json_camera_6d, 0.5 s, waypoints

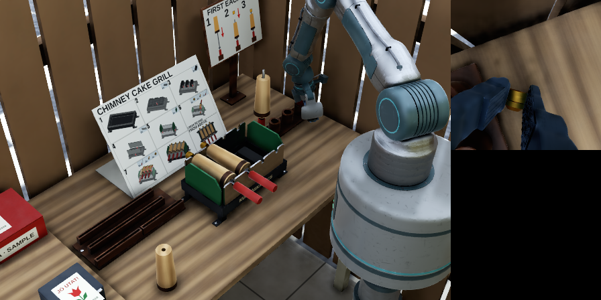R 302 -113 2101, 29 67 68, 16 67 -73, 20. Base. Camera 1325, 0 -76 -65
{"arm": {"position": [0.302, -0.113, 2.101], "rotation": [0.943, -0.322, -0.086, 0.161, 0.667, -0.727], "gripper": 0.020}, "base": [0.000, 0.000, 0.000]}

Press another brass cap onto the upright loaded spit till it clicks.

{"arm": {"position": [0.253, -0.167, 2.012], "rotation": [0.986, 0.163, 0.043, -0.113, 0.828, -0.550], "gripper": 0.000}, "base": [0.000, 0.000, 0.000]}
